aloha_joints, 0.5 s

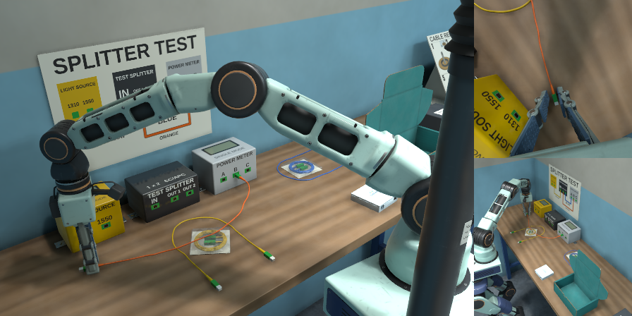R joints -41 59 19 55 -17 68 -22, 461 500 21, 0 1 -100, -98 19 0, 23. Torso joints 314. Base. Camera -343 555 617, 79 -41 -45, -48 -88 -4
[-0.710, 1.024, 0.325, 0.959, -0.290, 1.190, -0.386, 0.17, 0.314, 0.000, 0.000, 0.000]

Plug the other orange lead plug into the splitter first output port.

[-0.709, 1.025, 0.326, 0.961, -0.287, 1.189, -0.386, 0.00, 0.314, 0.000, 0.000, 0.000]
